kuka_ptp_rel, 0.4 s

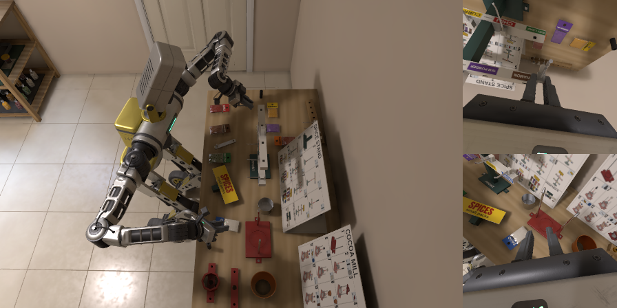R joints 91 93 -79 109 -63 58 -59, 445 -353 217, 55 52 -66, 83 -44 34, 26. L joints 123 54 -91 134 79 -98 91, 408 211 278, 65 18 -74, -27 96 0, 15. Torso joints 280. Base. Camera 641 -757 1402, -18 51 -84, 96 28 -4

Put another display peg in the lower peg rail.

R: PTP_REL {A1 0.05, A2 0.03, A3 0.05, A4 0.02, A5 0.02, A6 0.07, A7 0.03}
L: PTP_REL {A1 -10.18, A2 -4.84, A3 -8.46, A4 -0.83, A5 -15.02, A6 6.04, A7 6.80}
L: GRIP(0.0)
